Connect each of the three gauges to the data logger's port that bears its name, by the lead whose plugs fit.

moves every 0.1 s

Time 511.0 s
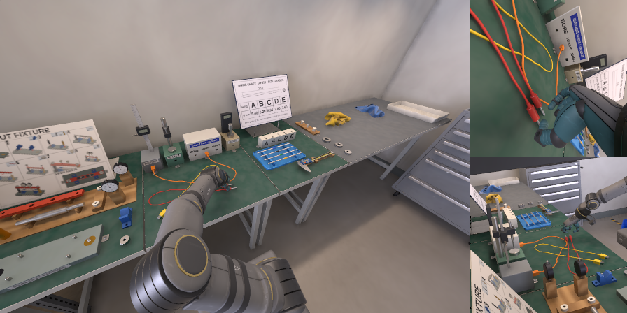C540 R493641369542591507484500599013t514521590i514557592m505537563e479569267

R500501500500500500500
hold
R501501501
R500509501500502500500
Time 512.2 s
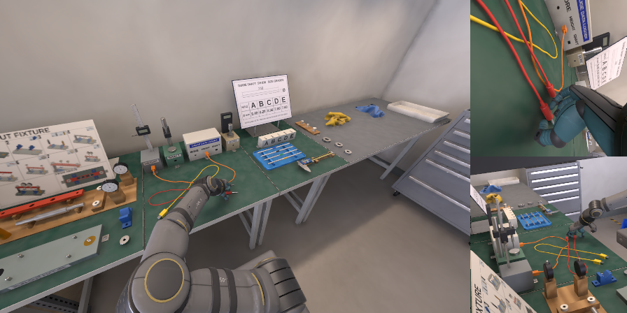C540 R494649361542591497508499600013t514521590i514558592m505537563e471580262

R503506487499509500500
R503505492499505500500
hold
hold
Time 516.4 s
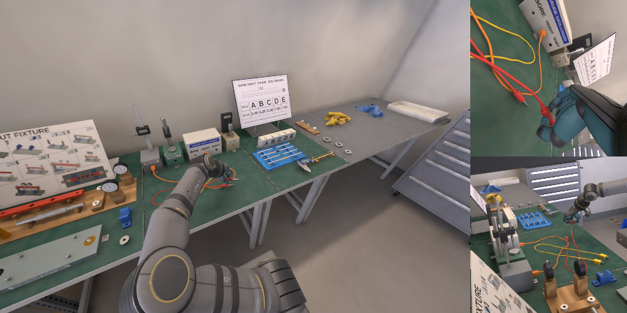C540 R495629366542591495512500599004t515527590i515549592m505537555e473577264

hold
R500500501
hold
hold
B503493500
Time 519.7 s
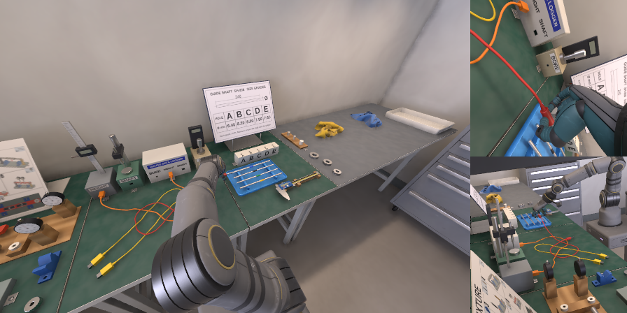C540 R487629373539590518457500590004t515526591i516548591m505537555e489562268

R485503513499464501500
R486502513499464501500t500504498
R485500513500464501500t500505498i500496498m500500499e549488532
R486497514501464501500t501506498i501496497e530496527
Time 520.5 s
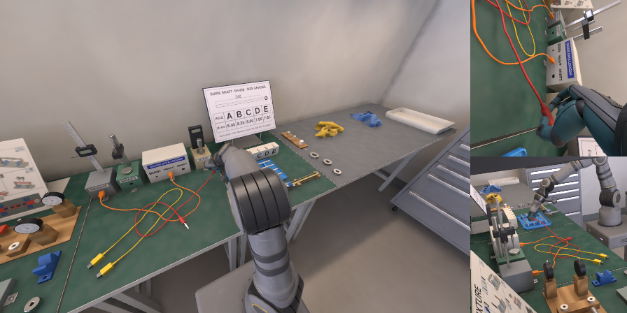C540 R476630383512591540404500529003t515527590i515548591m505538553e510554287

R485501515500462500500m500500499
R486501515500463500500
R486503515500463500500
R485507516500464501500
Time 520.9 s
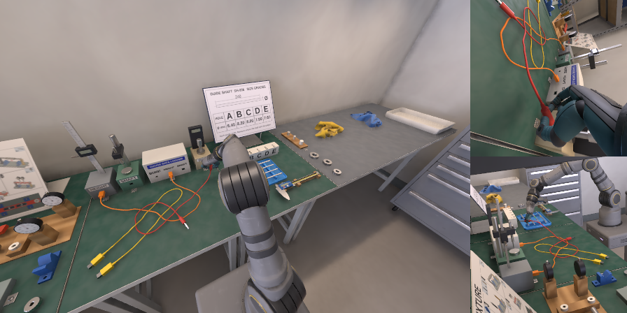C540 R471630388495591542401501486003t515527590i515549591m505538552e505560299

R485512517500466501500
R487520517500475501500
R491527515500484500500
R494529513
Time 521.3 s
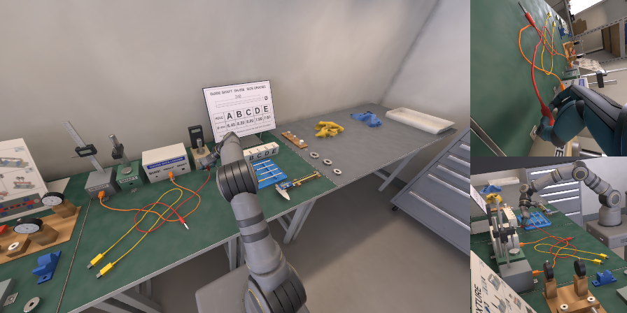C540 R466637393483591538409500458003t515527590i515549591m505538552e503571312

R496526510
R497516506t501504499i501496498
Rt500502499i500497498m500500501
hold
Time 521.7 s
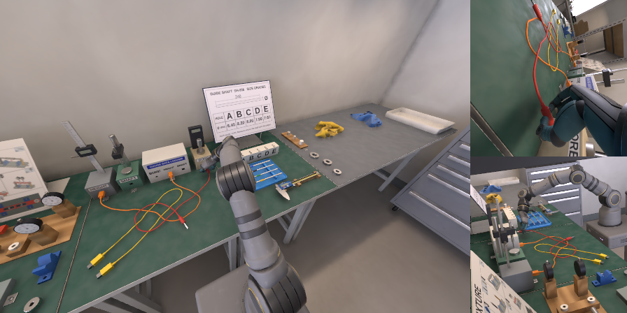C540 R465643395482591538409500458004t515527591i515549591m505538553e502575316

Rm500500502
hold
R500499501
R497499505499498499500
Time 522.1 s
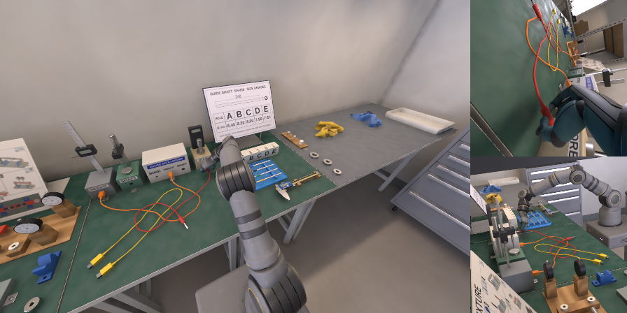C540 R465643395482591538409500458004t515526590i515549591m505538554e502575316

R495499508498497499500
R495499510498497499500
R496500508
R497499507
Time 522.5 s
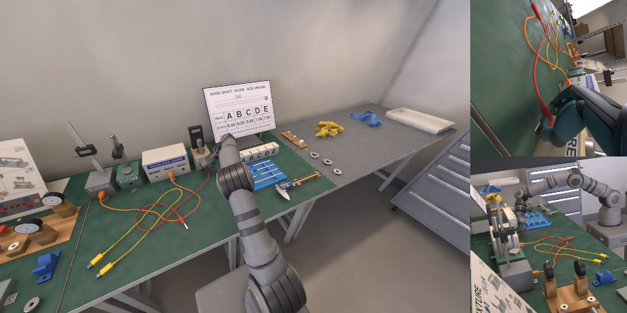C540 R463643398482592536411500455004t515526590i515549591m505538554e502579320

R497499507
R497500507
R498500506
hold
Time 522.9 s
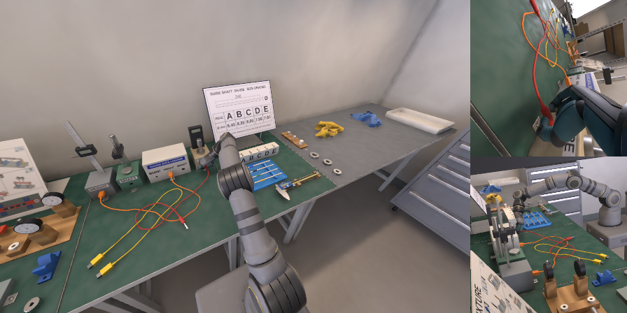C540 R462643400482592536411500455004t515526590i515549591m505538554e502582321

hold
hold
R499499501t500504499
R499499502499500500500t500508497i501494497
R498499503t501510496i502492496
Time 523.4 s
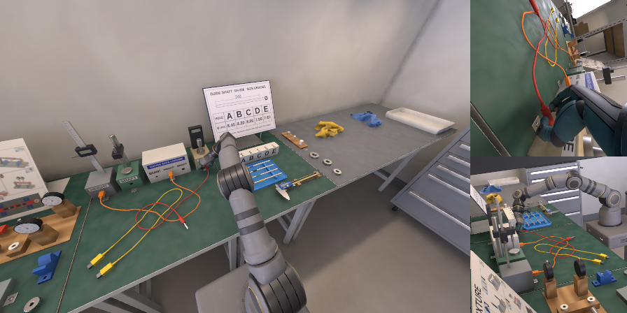C540 R462642400482592536411500455004t515527590i515549591m505538554e502582322

R498500505498501500500m500500499
R498499507t501511495i502489494
R498500508t500513494i501487493
R498500507t500515492i501485491m500500499
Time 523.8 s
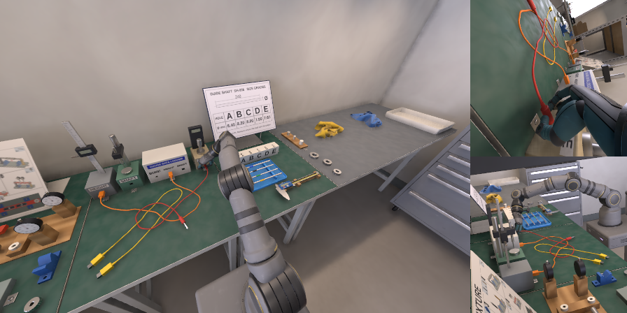C540 R461642402483592534410500456002t516528590i517548591m505538554e502585324

R499500504t501517491i502484489
Rt501519490i501483488
Rt502519489i503482487
Rt502519489
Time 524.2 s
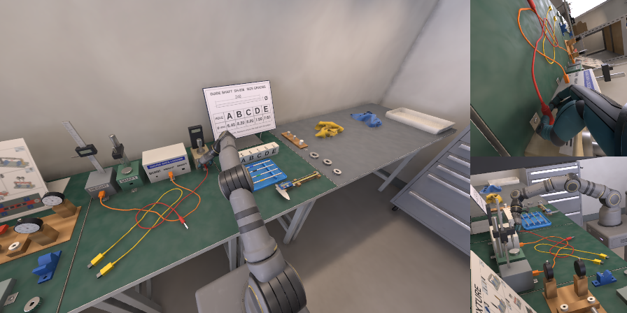C540 R461642403482592534410499456002t516528590i516549591m506538553e502586324

Rt501515492i503485490
Rt500505498i501494497
Rt500499500i501500500
R500500501t500498500i500501500
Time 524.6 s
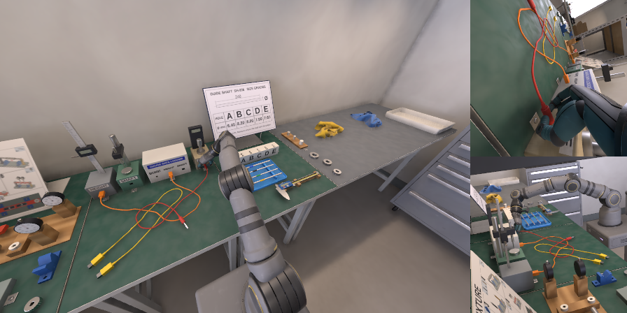C540 R461642403482592534410499456003t516528590i515549591m506538553e502586324

R500500500t500498500i500502500
Rt500498500i500502500
R501500498t499495501i499506499m500500501
R504501494501500500500t499495500i499506500m500499505e495492493
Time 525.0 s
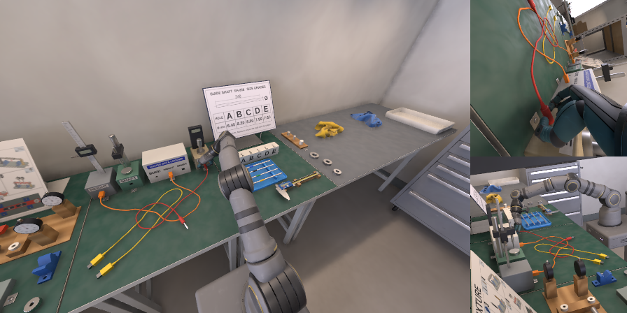C540 R461642402482592535410500456008t516524590i515552592m506538553e502586324

R506501489502501501500t499497500i499504500m500498506
R508502486503502501500t499500500m500499506
R508502485503502501500m500500505
R507502489
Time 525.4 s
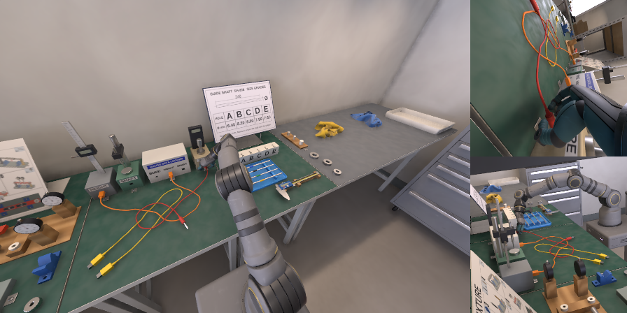C540 R463643399482591538410500457012t514522590i515556591m506536560e501580319

hold
Rm500500501
hold
hold
Rt500505500i500495500
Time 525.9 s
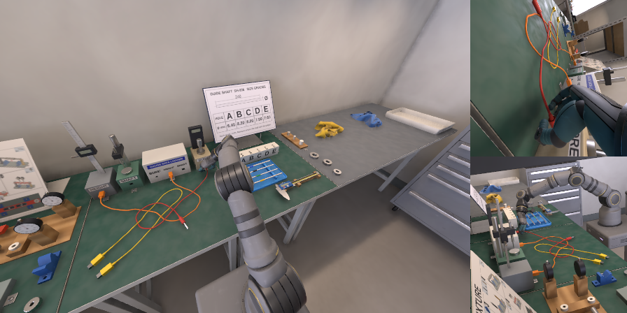C540 R464643397482591538409500458011t514522590i514556591m505536562e501578318

R500499501
hold
R500498501i501495500
R500499501i500495500
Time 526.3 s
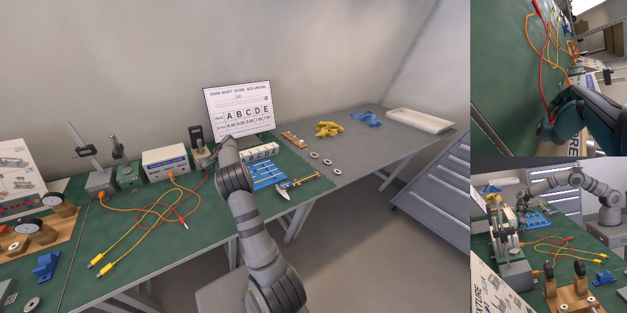C540 R464643397482591538409500458004t514527591i515551592m506536562e501578318

R500499501t500501500
Rt500502500i500495500
R500500501t500503500i500495500
R499500503t500504500i500500499
